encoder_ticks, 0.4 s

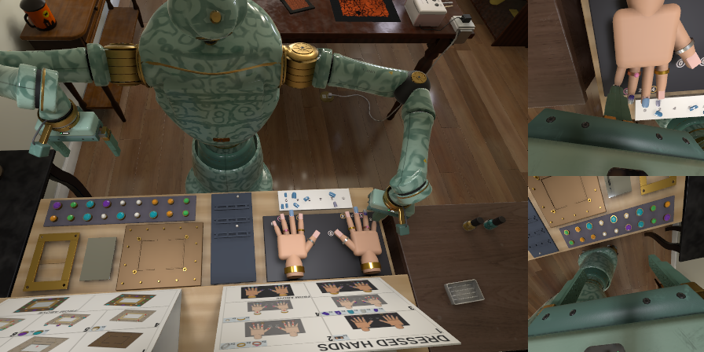R joints 141 70 -94 128 -110 134 -167, 367 -294 1045, 0 0 -100, 0 -100 0, 110. L joints 116 77 -108 97 122 -99 -148, 486 473 848, 1 0 -100, -29 -96 0, 0. Torso joints 204. Base. Camera 784 75 1682, -47 7 -88, 5 100 5
3658,2844,984,3510,800,3575,144,110,3363,2929,825,3152,3437,919,369,0,204,0,0,2048

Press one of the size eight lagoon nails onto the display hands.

3659,2845,984,3510,800,3576,143,110,3376,2929,829,3160,3455,890,395,17,204,0,0,2048
